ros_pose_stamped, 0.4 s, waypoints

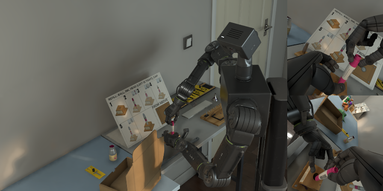R 357 -272 131, 4 -18 -98, 79 60 -8, 10, tips 13 29 104, 20 51 105, 5 51 105, -8 36 47, -18 35 43. L 364 -257 72, -11 -95 -30, -99 12 -1, 36, tips 12 -15 105, 20 -64 105, 5 -63 105, -8 -34 55, -18 -33 50. Base. Camera 313 1411 1245, 10 -87 -49, -100 -8 -6
right_pose: {position: {x: 0.3572, y: -0.2716, z: 0.1313}, orientation: {x: 0.439, y: 0.894, z: -0.073, w: 0.059}}
right_gripper: {position: 0.0096}
right_thumb: {thumb_x: 0.0128, thumb_y: 0.0288, thumb_z: 0.1045}
right_index: {index_x: 0.0199, index_y: 0.0506, index_z: 0.1048}
right_middle: {middle_x: 0.0046, middle_y: 0.0513, middle_z: 0.1051}
right_ring: {ring_x: -0.0082, ring_y: 0.0360, ring_z: 0.0467}
right_little: {little_x: -0.0184, little_y: 0.0350, little_z: 0.0428}
left_pose: {position: {x: 0.3637, y: -0.2571, z: 0.0717}, orientation: {x: 0.532, y: -0.604, z: 0.396, w: 0.442}}
left_gripper: {position: 0.0355}
left_thumb: {thumb_x: 0.0124, thumb_y: -0.0153, thumb_z: 0.1045}
left_index: {index_x: 0.0202, index_y: -0.0636, index_z: 0.1054}
left_middle: {middle_x: 0.0053, middle_y: -0.0632, middle_z: 0.1054}
left_ring: {ring_x: -0.0080, ring_y: -0.0341, ring_z: 0.0555}
left_little: {little_x: -0.0176, little_y: -0.0332, little_z: 0.0502}
base: {forward: 0.0000, left: 0.0000, turn_left: 0.000}

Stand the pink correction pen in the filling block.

right_pose: {position: {x: 0.3597, y: -0.2800, z: 0.1337}, orientation: {x: 0.480, y: 0.877, z: 0.002, w: 0.010}}
right_gripper: {position: 0.0000}
right_thumb: {thumb_x: 0.0130, thumb_y: 0.0437, thumb_z: 0.0995}
right_index: {index_x: 0.0188, index_y: 0.0448, index_z: 0.1028}
right_middle: {middle_x: 0.0046, middle_y: 0.0425, middle_z: 0.1014}
right_ring: {ring_x: -0.0082, ring_y: 0.0362, ring_z: 0.0464}
right_little: {little_x: -0.0179, little_y: 0.0342, little_z: 0.0435}
left_pose: {position: {x: 0.3641, y: -0.2527, z: 0.0687}, orientation: {x: 0.531, y: -0.599, z: 0.399, w: 0.448}}
left_gripper: {position: 0.0357}
left_thumb: {thumb_x: 0.0122, thumb_y: -0.0154, thumb_z: 0.1045}
left_middle: {middle_x: 0.0052, middle_y: -0.0634, middle_z: 0.1055}
left_ring: {ring_x: -0.0080, ring_y: -0.0342, ring_z: 0.0554}
left_little: {little_x: -0.0174, little_y: -0.0332, little_z: 0.0503}
